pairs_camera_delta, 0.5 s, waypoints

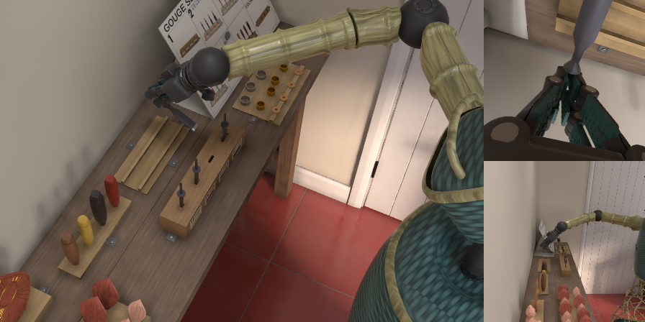R -208 -161 1771, -60 21 77, -44 73 -53, 5. Base. Camera 1497, 3 -58 -81

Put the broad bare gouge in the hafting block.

position x=+74 y=-1 z=-95 rotation rx=+14.0 ry=-24.6 rz=+17.8 grip=-5 | base forward=+0 left=+0 turn_left=+0.0
